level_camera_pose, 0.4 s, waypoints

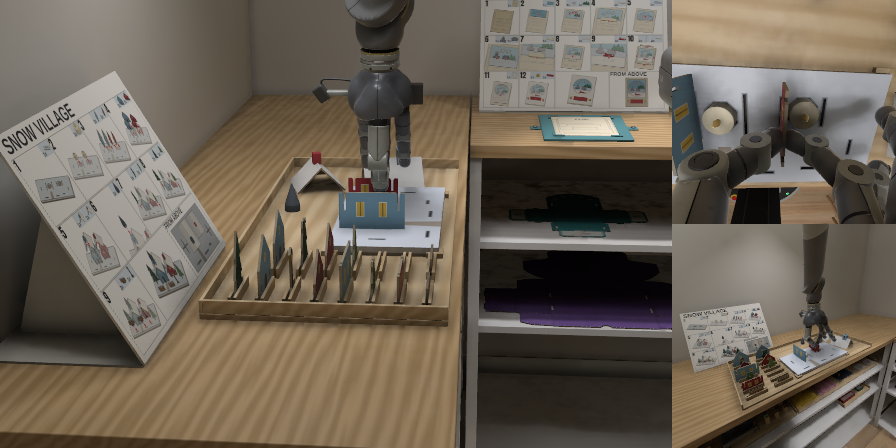R 61 457 1653, 0 100 8, 12 -8 99, 0, tips 0 -11 174, 30 95 176, 0 8 177, -30 101 174. Base. Camera 531, -1 31 95, 100 2 0
R515614663500600508512492599000t500500500i500500500m500500500r500500500 B500500500

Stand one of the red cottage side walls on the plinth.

R515616663500600508512492599000t500526485m500460473r500506495
